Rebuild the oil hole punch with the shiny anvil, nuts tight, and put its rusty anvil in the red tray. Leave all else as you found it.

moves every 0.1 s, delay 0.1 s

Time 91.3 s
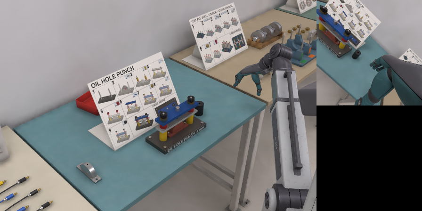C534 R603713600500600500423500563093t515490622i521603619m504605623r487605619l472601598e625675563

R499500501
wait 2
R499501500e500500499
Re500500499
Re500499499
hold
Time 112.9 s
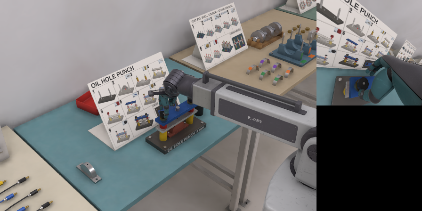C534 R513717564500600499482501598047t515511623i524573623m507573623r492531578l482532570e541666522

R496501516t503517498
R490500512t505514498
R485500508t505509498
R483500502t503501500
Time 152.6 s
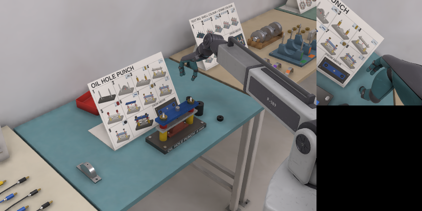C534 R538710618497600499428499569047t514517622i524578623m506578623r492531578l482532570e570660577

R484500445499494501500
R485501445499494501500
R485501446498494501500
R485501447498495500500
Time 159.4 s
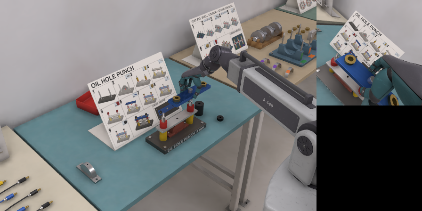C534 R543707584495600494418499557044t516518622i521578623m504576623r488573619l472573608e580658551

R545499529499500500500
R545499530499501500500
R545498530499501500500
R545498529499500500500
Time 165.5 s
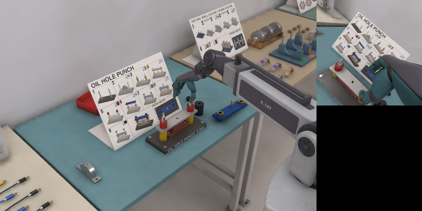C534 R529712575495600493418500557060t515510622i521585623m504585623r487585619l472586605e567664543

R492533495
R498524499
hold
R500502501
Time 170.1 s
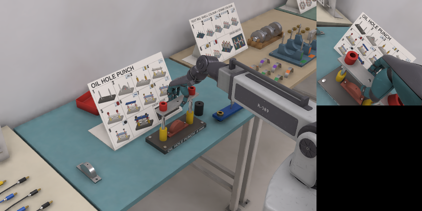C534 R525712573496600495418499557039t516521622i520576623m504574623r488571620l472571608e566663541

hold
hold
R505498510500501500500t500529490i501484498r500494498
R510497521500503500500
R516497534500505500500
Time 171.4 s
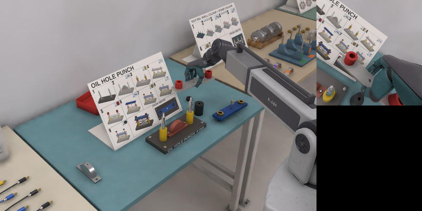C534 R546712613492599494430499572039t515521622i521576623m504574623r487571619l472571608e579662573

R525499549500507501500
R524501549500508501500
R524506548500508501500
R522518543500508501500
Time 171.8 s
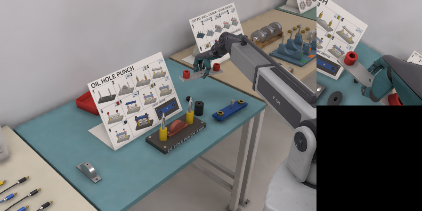C534 R557713636489599494439498580039t515521622i521576623m504574623r487571619l472571608e588664595

R518530535500509501500
R511542522500509501500
R505550511500508501500
R501552503500508501500
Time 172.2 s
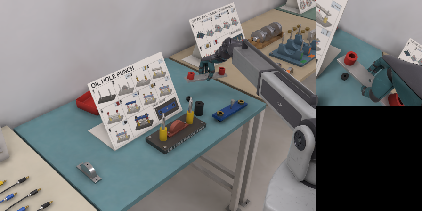C534 R563729647486599494449498586039t515521622i521576623m504574623r487571619l472571608e591678604

R499550500500507501500
R498540498500505500500
R499530498
R499519499501501500500
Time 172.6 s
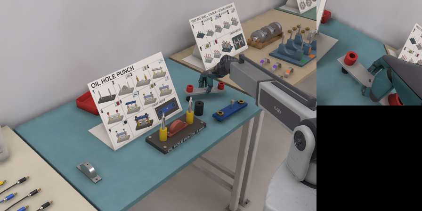C534 R563747647485599495456498590039t515521622i521576623m504574623r487571619l472571608e590694603

R499512499
R499506499
R499504500
R499503500
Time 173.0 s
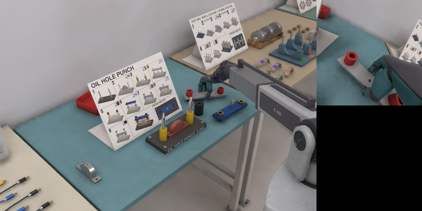C534 R563751647485599495456497590039t515521622i521576623m504574623r487571619l472571608e590697602

R499503500
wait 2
R499501500t501522493i500488498m501492498r501496499
Rt500508499i500496500m500497500r500499500
Rt500499500i500501500m500501500r500501500
Rl500501500
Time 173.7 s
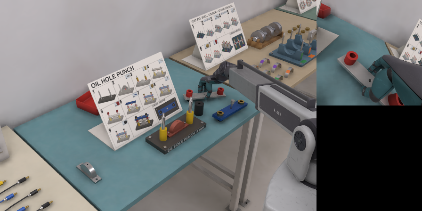C534 R562752647485599495456497590042t515519622i521578623m504575623r487572620l472571608e590698602

Ri500501500m500501500r500501500l500502500
Rt500499500i500501500m500501500r500501500l500502500
Rt500498500i500503500m500503500r500503500l500503500
Rt500493500i500506500m500506500r500508500l500508499
Rt500491500i500508500m500509500r500511500l500512498
Rt500492500m500508500r500510500l500511497
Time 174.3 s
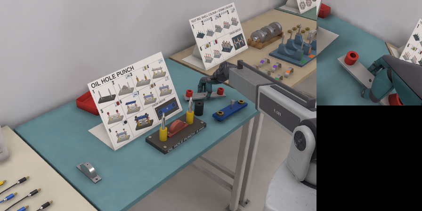C534 R562752647485599495456497590049t515516622i521581623m504579623r487576620l472576607e590698602

Ri500502500m500504500
hold
R500498500r501501500
R499490500
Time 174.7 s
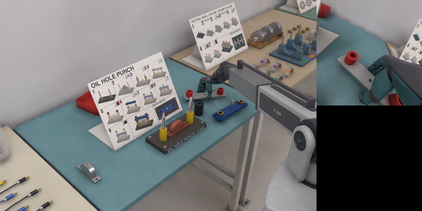C534 R562752647485599495456497590062t515509622i521587623m504586623r487586620l472587605e590698602

R499478500
R499466500500499498500
R499457500501497496500
R499451500502495495500
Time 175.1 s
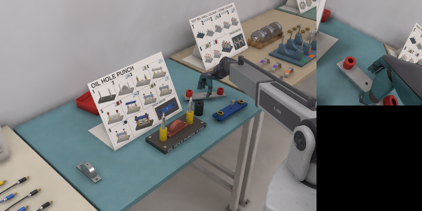C534 R562744647486599495456498590062t515509622i521586623m504586623r488586620l472587605e590691602

R498447499503495495500
R496445496503494494500
R494448490503494493500
R488456479504493493500
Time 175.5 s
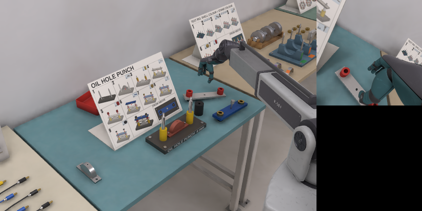C534 R562722646493600499449498586062t515509622i521586623m504586623r488586620l472587605e588672601

R481466467504493493500
R477479457504493493500
R475491452504494493500
R474498451504494494500
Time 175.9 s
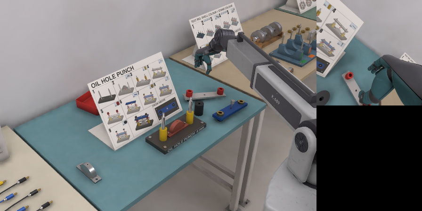C534 R556707634504600505441498581062t515509622i521586623m504586623r488586620l472587605e580658588

R474500451503495495500
R474500450503495495500
R474501450503494495500
R473501450504494495500
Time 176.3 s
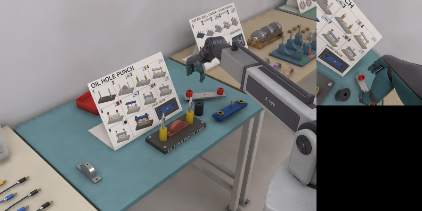C534 R546707613511599511435498576062t515509622i521586623m504586623r488586620l472587605e571658566

R474501451504495495500
R474501451504495495500
R475502451503494495500
R475508452504493495500
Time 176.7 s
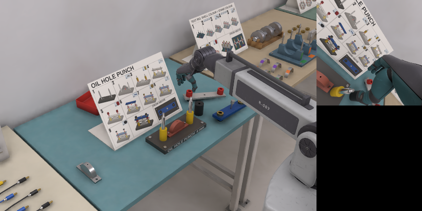C534 R534707590518596520428499570062t515509622i521586623m504586623r488586620l472587605e560659540

R477517455505493494500
R484531469505494494500
R491541483504494495500
R496540494503495497500
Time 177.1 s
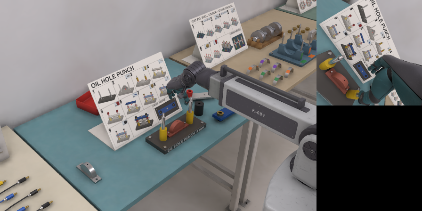C534 R526716574523593529422500563062t515509622i521586623m504586623r488586620l472587605e555669526

R499531499502497498500
R500517500
hold
hold
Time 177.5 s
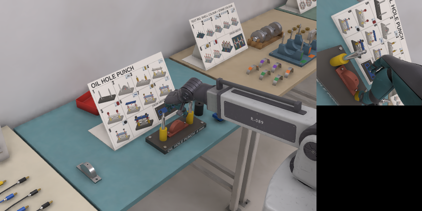C534 R526727574525591533420500560062t515509622i521586623m504586623r488586620l472587605e554676525

hold
R500511502t500502500i500501500m500498500r500499500l500499500
R500522502t500505500i500498500m500495500r500496500l500496501
R499529502m500495500l500497501
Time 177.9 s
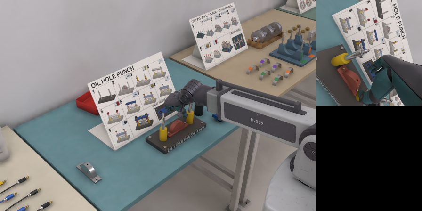C534 R526731574525591532420500560059t515511622i521586623m504584623r488585620l472585605e554679526

R499531501500499500500i500497500m500495500r500495500l500499500
R500527500t500502500i500497500m500495500r500495500l500499500
R500521500t500502500i500497500m500495500r500495500l500498501
R500512500t500502500i500497500m500495500r500495500l500501500
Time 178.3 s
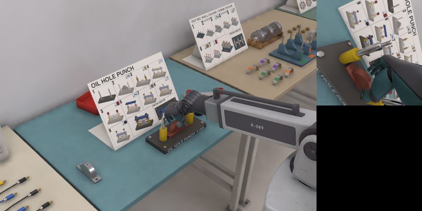C534 R526741574525591533419500559051t515514622i521583623m504578623r488579620l472583606e554687526

R500504501500499500500t500503500i500497500m500495500r500495500l500500501
Rt500503500m500495500r500495500l500497501
Rt500503500i500498500m500495500r500494500l500496501
Rt500503500i500498500m500495500r500494500l500495501
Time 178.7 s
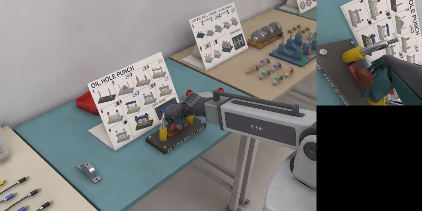C534 R526743574524591533419500559042t515518622i521579623m504571623r488572620l472581607e554689526

Rt500503500i500498500m500495500r500494500l500495501
Rt500504500i500497500m500495500r500494500l500495501
Rt500505500i500496500m500495500r500494500l500495501
Rt500505500i500493500m500495500r500494500l500495500
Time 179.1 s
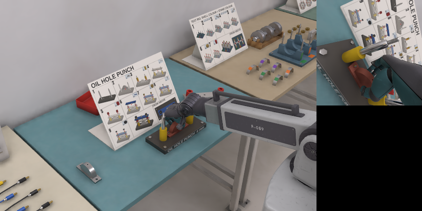C534 R526743574524591533419500559035t515521622i521577623m504565623r488565620l472575608e554689526

Rt500505500i500493500m500495500r500494500l501496500
Rt500505500i500493500m500495500r500494500l501496500
Rt500505500i500493500m500499500r500494500l500494500
Rt500505500i500493499r500499500
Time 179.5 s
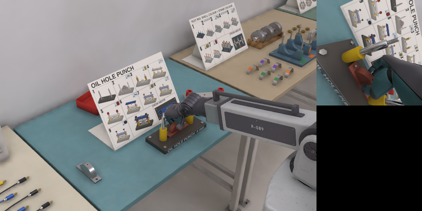C534 R526743574524591533419500559022t515527622i521568623m504560624r488558620l473570608e554689526

Rt500505500i500493499r500500499l500496500
Rt500500499l500495500
Rt501511496i500496499m500495498r500497499l500494500
Rt504533484i500484495m501489495r500495498l500494500
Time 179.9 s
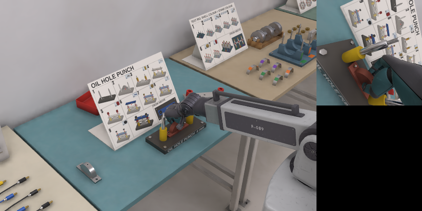C534 R526743574524591533419500559017t516530622i521563623m504561623r488558620l472562608e554689526

Rt507548469i499473489m501483492r501492497
Rt508550464i499470487m501482491r501491497
R499495500i498469487m501481491
R499489500500501501500l500499500
